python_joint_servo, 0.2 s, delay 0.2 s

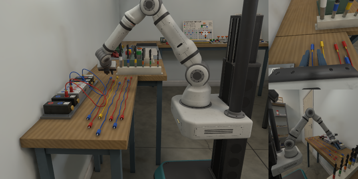R joints 19 31 108 -69 53 -54, 531 -333 60, -6 -76 -64, -100 7 0, 23. Torso joints 362. Base. Camera 397 1028 411, -2 -94 -33, -100 3 -2
arm.servo_j([0.325, 0.539, 1.878, -1.201, 0.919, -0.946])
arm.gripper.move(0.023)
torso.move(0.362)
base.move(0.000, 0.000, 0.000)

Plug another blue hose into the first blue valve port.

arm.servo_j([0.355, 0.595, 1.825, -1.196, 0.927, -0.932])
